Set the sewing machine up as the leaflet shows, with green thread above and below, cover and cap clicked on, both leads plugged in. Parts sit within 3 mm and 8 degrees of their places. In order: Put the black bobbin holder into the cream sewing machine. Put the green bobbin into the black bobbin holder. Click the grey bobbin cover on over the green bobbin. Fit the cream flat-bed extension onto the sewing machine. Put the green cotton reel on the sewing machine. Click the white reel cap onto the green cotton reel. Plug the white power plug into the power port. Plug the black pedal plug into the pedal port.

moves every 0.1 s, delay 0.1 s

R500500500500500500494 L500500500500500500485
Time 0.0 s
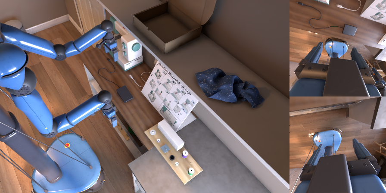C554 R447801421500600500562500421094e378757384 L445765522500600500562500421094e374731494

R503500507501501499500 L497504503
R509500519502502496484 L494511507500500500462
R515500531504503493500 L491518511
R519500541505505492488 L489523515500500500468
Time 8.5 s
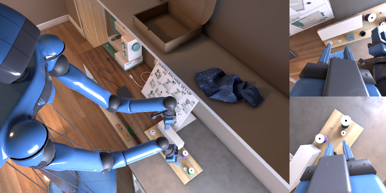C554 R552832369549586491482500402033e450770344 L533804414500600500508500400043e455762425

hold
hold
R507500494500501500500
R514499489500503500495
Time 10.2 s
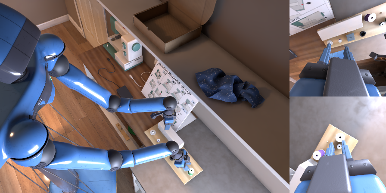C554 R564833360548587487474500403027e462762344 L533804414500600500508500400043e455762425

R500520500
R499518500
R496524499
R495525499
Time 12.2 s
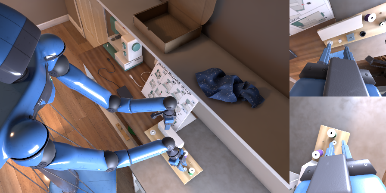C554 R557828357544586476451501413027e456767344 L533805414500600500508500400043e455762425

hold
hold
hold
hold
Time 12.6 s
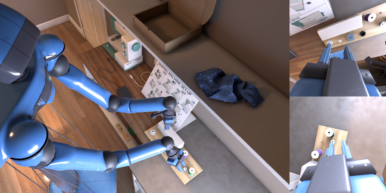C554 R554827356543586474447501415027e455767344 L533804414500600500508500400043e455762425

hold
B505501500
B512504500
B517506500
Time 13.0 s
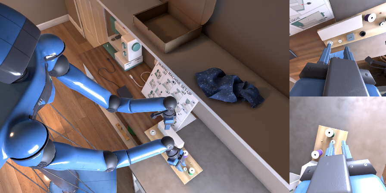C554 R555827356543586474447501415027e456767344 L533804414500600500508500400043e456762425

B517506500
B513505500
hold
hold
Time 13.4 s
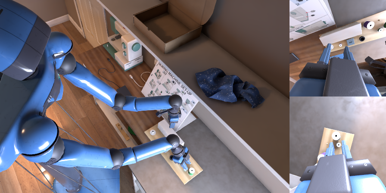C554 R563828360543587474447500415027e462767347 L541805418500600500508500400043e463762428

R495496498500501499500
hold
hold
hold
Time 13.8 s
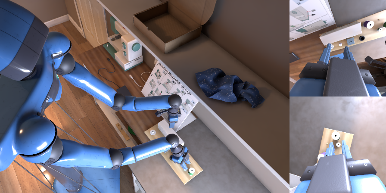C554 R561826359543586473446501416027e462767348 L539804417500600500508500400043e462762428

hold
hold
hold
hold
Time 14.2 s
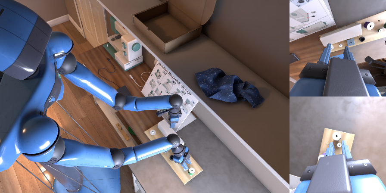C554 R562827360543586473446500416027e462767348 L541805418500600500508500400043e463762428

R499508500500499500500
R500518501500497500500
R500523501500497501500
R500523500500497501500
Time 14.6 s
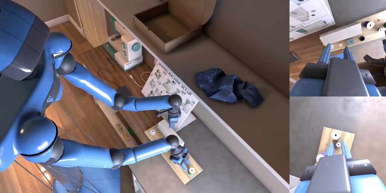C554 R562831360543586474448500415027e462767348 L540804418500600500508500400043e463762428

R500520499
R501517499
R502513499500499499500
R502511499
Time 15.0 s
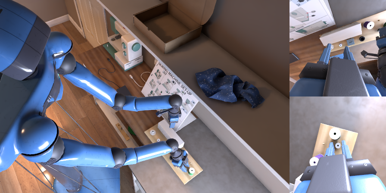C554 R562840360543587475450500413027e465765348 L540804418500600500508500400043e463762428

R502507499
hold
hold
hold
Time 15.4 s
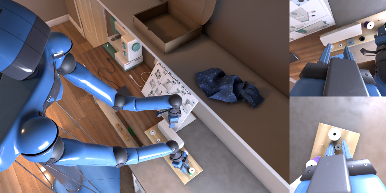C554 R563843359544586475451500413027e467763349 L540805418500600500508500400043e463762428

R499500500
R500501501500500500473
hold
hold
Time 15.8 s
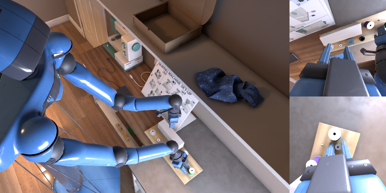C554 R563844359544586475451500413027e467763349 L540804418500600500508500400043e463762428

R500500500
hold
hold
hold
hold
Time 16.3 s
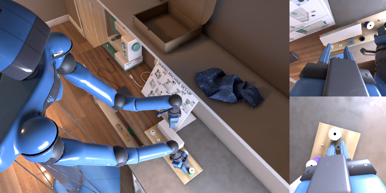C554 R563844359544586475451500413019e468763349 L540804418500600500508500400043e463762428

R498489501 L501503491500501497500
R495479500 L502506481500502493500
R491475491500498500500 L503510472500504489500
R488474479500496500500 L504514465500505486500
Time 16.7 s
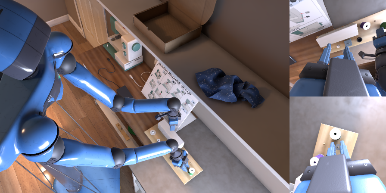C554 R562838359544586476451500413019e464766348 L541807412507600500506499400043e461764427

R486478468500495500500 L504519461500505485500
R484483461500494500500 L504522461500504485500
R481484460500493500500 L505525463500504485500
R476483464499493500500 L505527464499505486500
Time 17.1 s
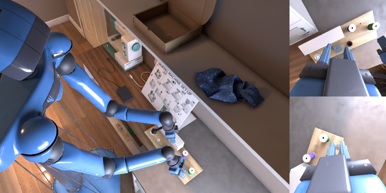C554 R555829345546587480459501409019e452775339 L543815395529596499499499400043e452769421

R469483472499493500500 L504528467499505487500
R462483482499493500500 L502528471500504488500
R458483492499493500500 L501523477500503490500
R456484499500493500500 L501516484499502493500
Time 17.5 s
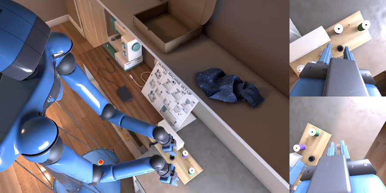C554 R541821334548586485469500405019e436781333 L545828381546589497492500400043e446772417

R456486504500494500500 L501508492
R459488505500494500500
R467490505500495501500
R477493504500497501500
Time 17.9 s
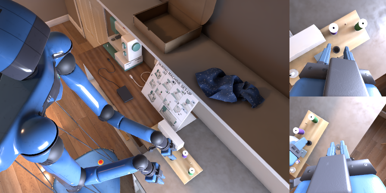C554 R524815335550586489478500403019e418784330 L545831378549587495491500400043e445772416

R488497502
hold
hold
R500500500
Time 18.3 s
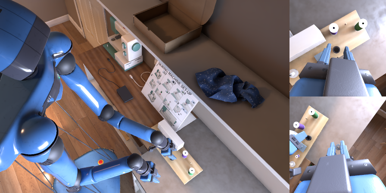C554 R518813336549586490480500402019e413785329 L545831378549587495491500400043e445772416

L500501500
L500508500
L500516499
L500520499
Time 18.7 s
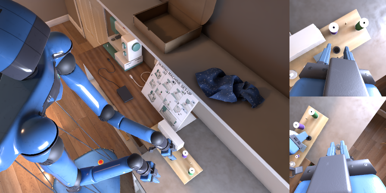C554 R518813336549586490480500402019e413785329 L545833378549587495491500400043e445772416

L500521500
L499518500
L499514500
L500508500
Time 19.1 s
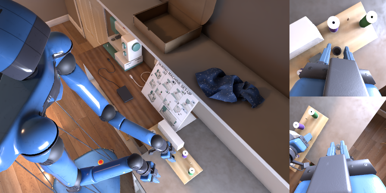C554 R518813336549586490480500402019e413785329 L545842378549587495491500400043e447771415

L500502500
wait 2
L500500500500500500460
L500500500500500499460
L500499500500500499460
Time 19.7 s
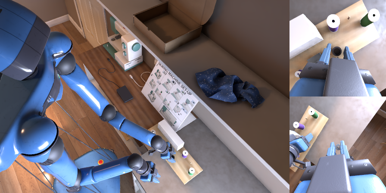C554 R518813336549586490480500402019e413785329 L545843378549587495491500400043e447770415

L499500500500500500460
hold
hold
L500498500
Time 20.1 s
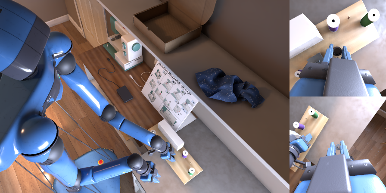C554 R518813336549586490480500402019e413785329 L545843378550587495491500400030e447770415

L499488501
L497478502
L489472505
L480469510
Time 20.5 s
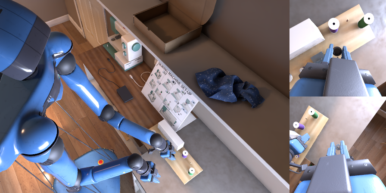C554 R518814336549586490480500402019e413785329 L545838378550586495491500400030e445772416

L473469514
L469471517
L468472517
L470474515
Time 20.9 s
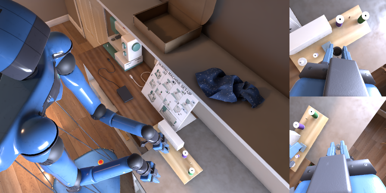C554 R518813336549586490480500402019e413785329 L532823385550586495491500400030e433779422

L476479512
L483486508
L491493504
hold
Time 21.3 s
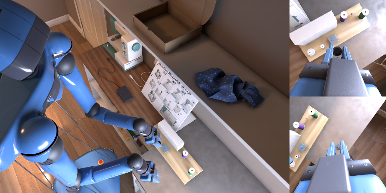C554 R518813336549586490480500402019e413785329 L523815389550586495491500400030e423782427

hold
hold
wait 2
B500503502
B500507505
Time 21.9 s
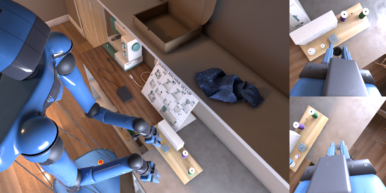C554 R518813336549586490480500402019e413785329 L522815390550587495491500400030e423782427

B499512507
B498517510
B497523514
L499499502 B496527517
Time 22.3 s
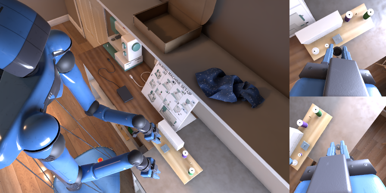C554 R518814344549586492482501402019e413785335 L521815397550587497493500400030e421782432

L499499502 B496531519
B496536522
B495540525
B494543527
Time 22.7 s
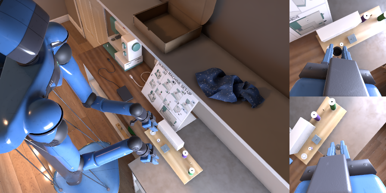C554 R517813365550586494488500401019e413785350 L517815419550587499499500400030e415782448

B493546529
B493550531
B493553533
B492555534
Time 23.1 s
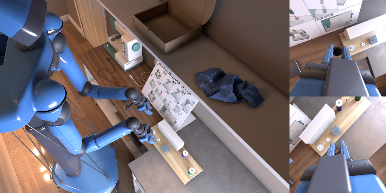C554 R513814397550586499497500400019e411785372 L508815450550587504508500400030e404782470

B491557536
B492558537
B492559537
B491560537
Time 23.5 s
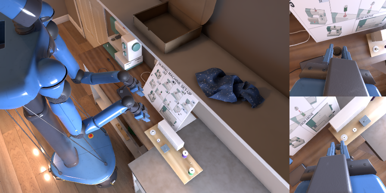C554 R504814435550586504508500400019e405785399 L494815488549587509519500402030e388782496

B491561538
B491560538
B491560537
B492559537
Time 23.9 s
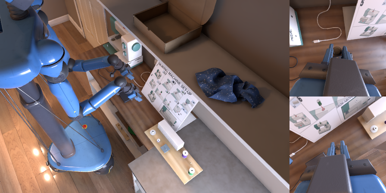C554 R490814475549586510520500402019e396785428 L474815526548587515530500405030e368782521

B492557536
B492555535
B492553533
B493551532
